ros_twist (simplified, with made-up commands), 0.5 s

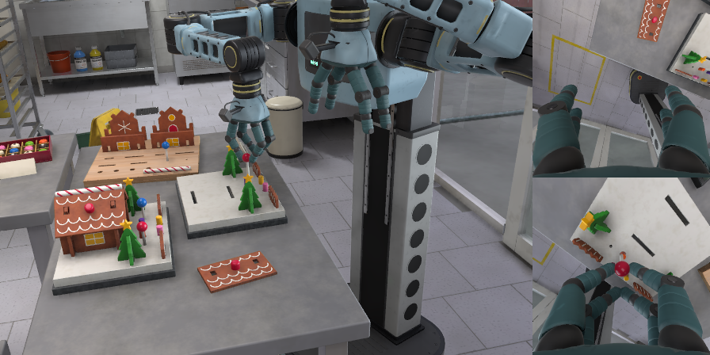R 345 3 127, -2 1 -100, 38 -93 -2, 14, tips 18 -14 131, 19 17 131, -19 5 127, -19 -7 128. L 358 329 300, 0 0 -100, 0 -100 0, 112, tips 19 66 131, 19 -66 131, -19 -66 131, -19 66 131. Base. Camera 916 945 563, -49 -77 -41, -83 56 -4

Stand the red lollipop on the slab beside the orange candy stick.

right_twist: {linear: {x: 0.000, y: 0.012, z: -0.038}, angular: {x: 0.00, y: -0.01, z: 0.04}}
right_gripper: {position: 0.000}
right_thumb: {thumb_x: 0.000, thumb_y: 0.000, thumb_z: 0.000}
right_index: {index_x: 0.000, index_y: 0.000, index_z: 0.000}
right_middle: {middle_x: 0.000, middle_y: 0.000, middle_z: 0.000}
right_ring: {ring_x: 0.000, ring_y: 0.000, ring_z: 0.000}
left_twist: {linear: {x: 0.000, y: -0.001, z: 0.000}, angular: {x: 0.00, y: 0.00, z: 0.00}}
left_gripper: {position: 0.112}
left_thumb: {thumb_x: 0.000, thumb_y: 0.000, thumb_z: 0.000}
left_index: {index_x: 0.000, index_y: 0.000, index_z: 0.000}
left_middle: {middle_x: 0.000, middle_y: 0.000, middle_z: 0.000}
left_ring: {ring_x: 0.000, ring_y: 0.000, ring_z: 0.000}
cmd_vel: {linear: {x: 0.000, y: 0.000}, angular: {z: 0.000}}
